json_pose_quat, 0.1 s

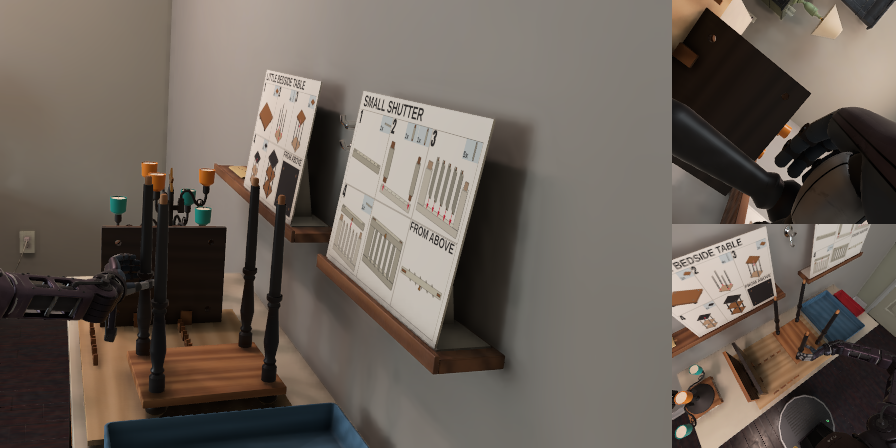R 464 -170 223, 86 50 -6, -50 86 6, 44, tips 12 11 104, 18 68 105, 3 68 105, -11 68 103, -23 70 92. Base. Camera 297 -1640 707, 35 91 -23, 94 -34 9
{"arm": {"position": [0.464, -0.170, 0.223], "rotation": [0.657, -0.169, 0.707, 0.199], "gripper": 0.044, "thumb": [0.012, 0.011, 0.104], "index": [0.018, 0.068, 0.105], "middle": [0.003, 0.068, 0.105], "ring": [-0.011, 0.068, 0.103], "little": [-0.023, 0.070, 0.092]}, "base": [0.000, 0.000, 0.000]}

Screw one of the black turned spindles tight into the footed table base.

{"arm": {"position": [0.458, -0.174, 0.224], "ring": [-0.011, 0.068, 0.102], "little": [-0.024, 0.069, 0.092]}}
